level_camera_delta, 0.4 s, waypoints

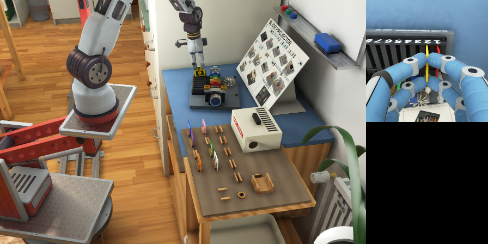R 65 819 1499, 15 99 1, 2 -2 100, 0, tips 19 -6 147, 18 8 147, -18 7 147, -18 -8 146. Base. Camera 924, -1 61 79, 100 1 0

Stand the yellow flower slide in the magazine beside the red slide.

R504504499501500511500t500508497i500491496m500491496r500508496 B500500500
